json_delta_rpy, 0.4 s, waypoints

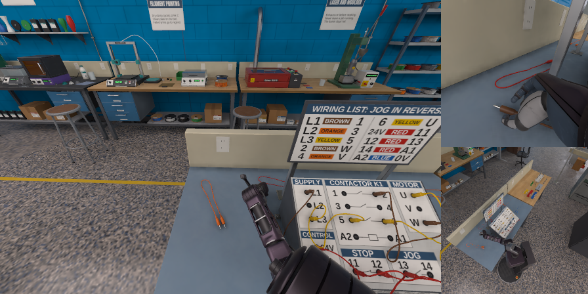R 396 -564 35, 56 -25 -79, -38 -92 2, 14, tips 12 20 105, 13 58 106, 6 37 63, -8 34 56, -18 33 50. Base. Head -43 35. Camera 114 -63 670, 60 -56 -58, -69 -73 0

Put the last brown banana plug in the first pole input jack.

{"arm": {"position": {"x": 0.7, "y": -12.1, "z": -28.0}, "rotation": {"roll": -1.3, "pitch": 1.3, "yaw": -0.9}, "grip": 0.17, "thumb": {"thumb_x": 0.0, "thumb_y": 0.9, "thumb_z": 0.0}, "index": {"index_x": 0.0, "index_y": -0.8, "index_z": 0.0}, "ring": {"ring_x": -0.1, "ring_y": 0.1, "ring_z": -0.5}, "little": {"little_x": 0.1, "little_y": 0.1, "little_z": -0.6}}, "head": {"pan": 0.2, "tilt": 0.1}}
